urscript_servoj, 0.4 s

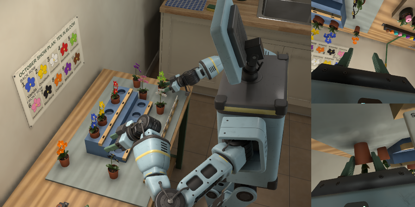R joints 28 72 -53 108 -1 -31 78, 476 -421 874, 81 3 -58, -4 100 -1, 47. L joints 84 64 -67 130 45 -82 68, 491 287 1131, 75 5 -66, -7 100 0, 59. Torso joints 507. Base. Camera 77 1073 2124, 21 -72 -66, -95 -30 2
servoj([0.4950, 1.2642, -0.9288, 1.8846, -0.0132, -0.5344, 1.3635]) # right
rq_move(145) # right
servoj([1.4589, 1.1133, -1.1716, 2.2764, 0.7818, -1.4294, 1.1854]) # left
rq_move(119) # left
set_torso([0.507])
set_base([0.000, 0.000, 0.0000])

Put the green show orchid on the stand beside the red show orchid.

servoj([0.5930, 1.3494, -0.9760, 1.9571, 0.1652, -0.4715, 1.2064]) # right
rq_move(150) # right
servoj([1.4585, 1.1141, -1.1716, 2.2765, 0.7818, -1.4286, 1.1852]) # left
